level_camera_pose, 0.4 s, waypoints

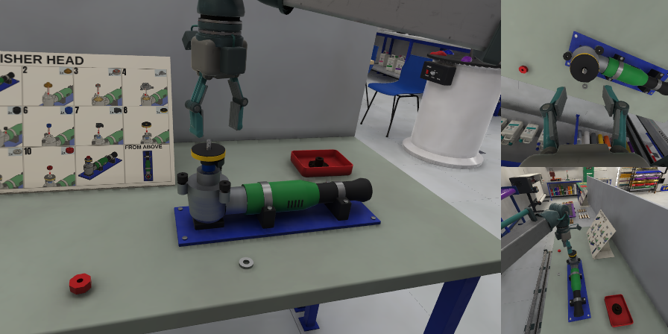R -42 190 539, 0 100 0, 79 0 61, 62. Base. Camera 403, 3 44 90, 100 -7 0
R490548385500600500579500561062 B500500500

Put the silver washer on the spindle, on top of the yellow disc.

R503559367500600500579500561035
